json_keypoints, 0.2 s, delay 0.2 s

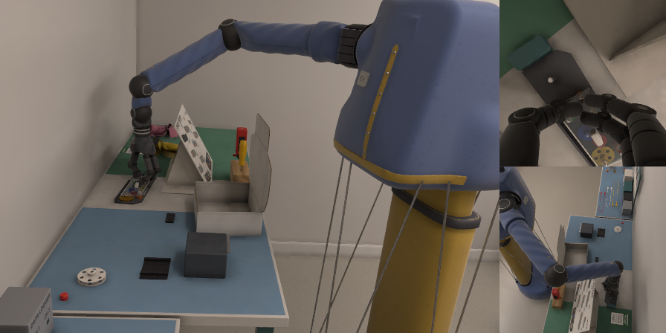R 733 -577 31, -3 2 -100, -62 78 4, 0, tips 0 -11 158, 15 11 160, -15 7 158. Camera 839 1090 666, -29 -90 -32, -96 28 8
{"arm": {"points": [736.5, -579.6, 151.0, 738.9, -584.5, 30.7, 726.4, -568.9, 31.5], "thumb": [0.0, -11.2, 158.4], "index": [15.2, 10.6, 160.3], "middle": [-15.2, 6.9, 158.4]}}

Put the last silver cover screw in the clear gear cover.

{"arm": {"points": [735.5, -581.6, 151.2, 739.2, -588.0, 30.8, 724.4, -569.3, 31.7], "thumb": [0.0, -15.2, 158.4], "index": [15.2, 14.1, 160.3], "middle": [-15.2, 10.9, 158.4]}}
